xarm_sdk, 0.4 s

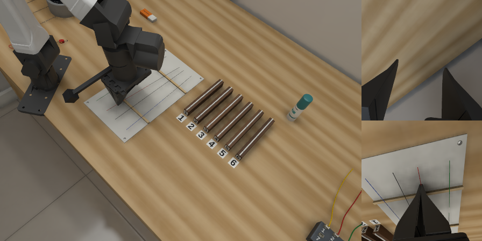R 265 -331 816, 9 13 -99, -81 58 0, 0. L 298 243 928, 2 -1 -100, 5 100 -1, 75. Camera 420 -712 1399, 2 53 -85, 98 15 11
right.set_servo_cartesian([264.9, -331.2, 815.8, 179.9, 9.1, -125.7])
right.set_gripper_position(0)
left.set_servo_cartesian([298.1, 242.7, 928.4, -179.3, 1.0, 177.3])
left.set_gripper_position(850)

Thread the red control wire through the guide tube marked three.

right.set_servo_cartesian([262.3, -359.8, 836.0, 184.8, 8.6, -123.8])
